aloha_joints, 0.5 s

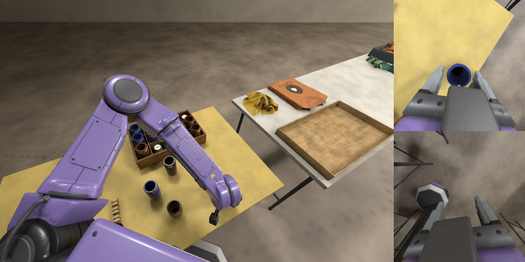R joints 122 117 72 117 -48 -135 56, 306 -544 219, 0 0 -100, -10 -100 0, 72. L joints 110 9 57 125 -100 -66 121, 360 -32 101, 37 -16 -92, -39 -92 0, 71. Torso joints 769. Base. Head 18 49. Camera 125 23 702, 63 20 -75, 30 -95 0
[1.914, 0.154, 0.987, 2.177, -1.749, -1.160, 2.119, 0.76, 2.127, 2.047, 1.259, 2.035, -0.836, -2.350, 0.982, 0.77, 0.769, 0.000, 0.000, 0.000, 0.307, 0.850]

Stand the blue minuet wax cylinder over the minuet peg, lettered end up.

[1.931, 0.161, 0.997, 2.184, -1.726, -1.162, 2.108, 0.50, 2.127, 2.047, 1.259, 2.035, -0.836, -2.350, 0.982, 0.77, 0.769, 0.000, 0.000, 0.000, 0.306, 0.850]
